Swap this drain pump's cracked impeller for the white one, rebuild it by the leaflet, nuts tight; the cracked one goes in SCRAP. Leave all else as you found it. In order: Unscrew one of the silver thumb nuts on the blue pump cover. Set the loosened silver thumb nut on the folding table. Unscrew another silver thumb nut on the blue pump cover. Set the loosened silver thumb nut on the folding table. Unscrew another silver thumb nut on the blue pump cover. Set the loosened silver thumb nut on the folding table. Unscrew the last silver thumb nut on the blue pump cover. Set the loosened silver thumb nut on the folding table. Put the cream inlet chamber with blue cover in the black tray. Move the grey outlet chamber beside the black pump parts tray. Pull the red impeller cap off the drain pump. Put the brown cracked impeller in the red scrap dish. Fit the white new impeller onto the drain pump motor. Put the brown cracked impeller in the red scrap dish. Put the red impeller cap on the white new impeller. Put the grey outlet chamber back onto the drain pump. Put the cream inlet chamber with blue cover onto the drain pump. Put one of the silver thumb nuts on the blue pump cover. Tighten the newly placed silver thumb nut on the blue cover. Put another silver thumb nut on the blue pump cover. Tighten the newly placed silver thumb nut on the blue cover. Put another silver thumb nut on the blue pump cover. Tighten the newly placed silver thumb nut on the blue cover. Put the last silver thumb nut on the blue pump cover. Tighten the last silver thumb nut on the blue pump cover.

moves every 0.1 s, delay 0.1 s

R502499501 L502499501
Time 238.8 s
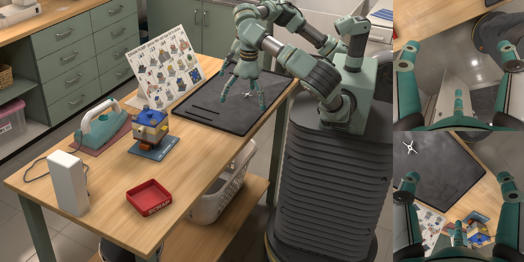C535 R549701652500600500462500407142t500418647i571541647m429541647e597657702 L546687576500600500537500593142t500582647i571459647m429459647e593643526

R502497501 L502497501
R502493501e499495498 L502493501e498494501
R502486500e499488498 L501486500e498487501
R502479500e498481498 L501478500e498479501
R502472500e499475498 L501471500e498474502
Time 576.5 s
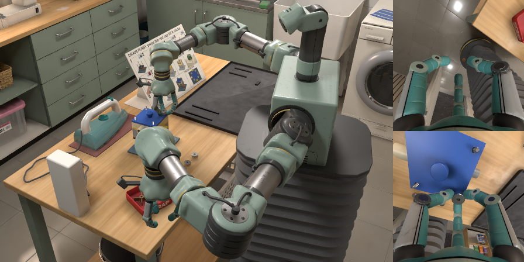C535 R471723610500600500570500571019t500481646i515510646m485507646e531654647 L479705453500600500452500587037t500527646i523487646m477487646e519655396

R500498502500582501500
R500498503500582501500
R500498503500582501500
R501498503500582501500i480484486
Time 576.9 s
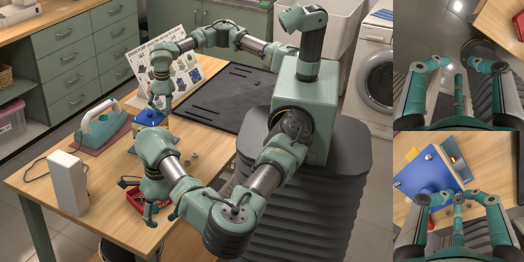C535 R471723610500600500600500493019t500482646i515510646m485507646e531658647 L479705453500600500452500587037t500527646i523487646m477487646e519655396

R501498503500582501500
R501499503499583501500
R501498503499583500500m519488488
R501498503499583500500i477487486m518485488e499521498
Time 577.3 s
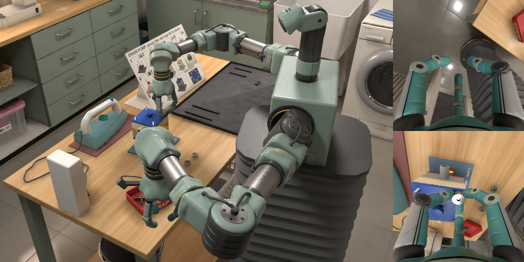C535 R471723610499600500559501420019t500482646i517507646m487511646e532662648 L479705453500600500452500587037t500527646i523487646m477487646e519655396

R501498503500582500500i476491486m516481488
R502499502500582500500i474494486m515479487
R503499502500582500500t500515492i472496485
R503499501500580500500
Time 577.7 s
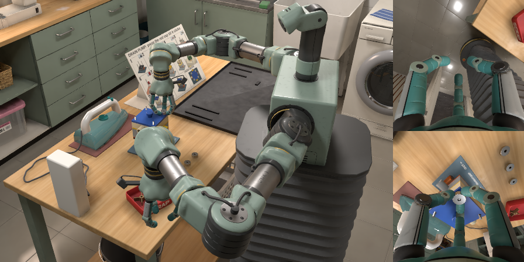C535 R471723611499600500477500403019t500483645i519503646m488511646e532668647 L478705453500600500452500587037t500527646i523487646m477487646e519655396

R502499501499571500500i471498485m515480487
R502499501499557500500
R501499501500537500500t500513493i472502487m513480489
R500499502500521500500t501514493i470502486m514476487
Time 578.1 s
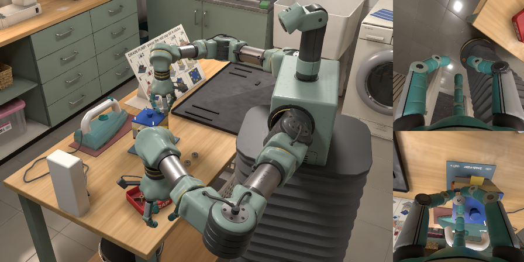C535 R471723611500600500419500442019t500484645i518503645m487513646e532673647 L479705453500600500452500587037t500527646i523487646m477487646e519655396

R501499501500495500500t501515492i472501486m513474486
Ri474497486
hold
hold
